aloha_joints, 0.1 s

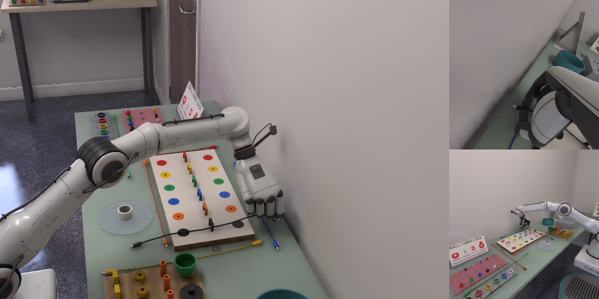R joints -23 52 48 -70 101 84, 803 155 28, 19 1 -98, 13 -99 1, 0, tips 24 51 154, 26 79 157, 9 62 91, -14 58 81, -31 59 74. Torso joints 333. Base. Camera 307 -947 1002, 25 81 -53, 96 -28 4
[-0.403, 0.906, 0.834, -1.228, 1.759, 1.465, 0.00, 0.024, 0.051, 0.154, 0.026, 0.079, 0.157, 0.009, 0.062, 0.091, -0.014, 0.058, 0.081, -0.031, 0.059, 0.074, 0.333, 0.000, 0.000, 0.000]

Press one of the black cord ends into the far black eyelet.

[-0.400, 0.823, 0.942, -1.162, 1.636, 1.285, 0.00, 0.025, 0.060, 0.150, 0.027, 0.071, 0.152, 0.009, 0.064, 0.089, -0.015, 0.060, 0.079, -0.030, 0.059, 0.073, 0.333, 0.000, 0.000, 0.000]
